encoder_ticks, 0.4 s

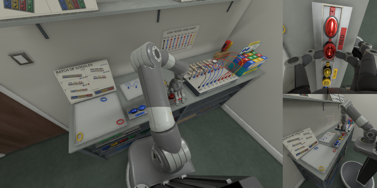R joints -13 47 -58 108 28 64 85, 487 -269 877, -7 -1 -100, -98 -19 7, 33, tips 0 -30 158, 30 96 176, 0 27 160, -30 95 176. Torso joints 729. Base. Camera 13 139 1592, 61 -15 -78, -24 -97 0
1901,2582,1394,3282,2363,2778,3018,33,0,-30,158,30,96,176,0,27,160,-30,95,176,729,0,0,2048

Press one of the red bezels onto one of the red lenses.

1905,2591,1403,3284,2377,2767,3017,19,0,-20,154,30,94,176,0,11,153,-30,95,175,729,0,0,2048
